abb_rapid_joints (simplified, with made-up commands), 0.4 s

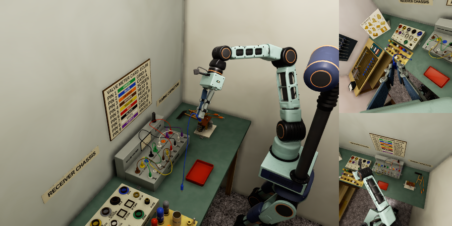R joints 51 31 108 93 -5 65 -2, 364 340 521, -2 63 -78, 80 -45 -39, 11. Torso joints 379. Base. Camera -104 1265 1226, 47 -68 -56, -83 -56 0
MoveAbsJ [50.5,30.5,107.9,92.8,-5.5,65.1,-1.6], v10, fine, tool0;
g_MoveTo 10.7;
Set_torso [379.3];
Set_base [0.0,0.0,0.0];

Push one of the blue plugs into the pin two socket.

MoveAbsJ [44.0,37.0,102.8,106.4,-6.9,48.7,-5.8], v300, fine, tool0;
g_MoveTo 0.0;
